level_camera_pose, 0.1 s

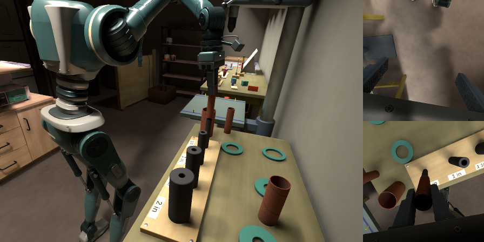R 113 168 609, 13 99 -7, -47 0 -88, 24. L -258 167 1059, 0 100 0, -81 0 59, 110. Base. Camera 408, 2 43 90, 100 -6 0
R528542402513599493453500412024 L436542515500600500419500559110 B500500500

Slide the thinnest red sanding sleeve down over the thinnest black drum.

R528542402513599493453500412022 L435542515
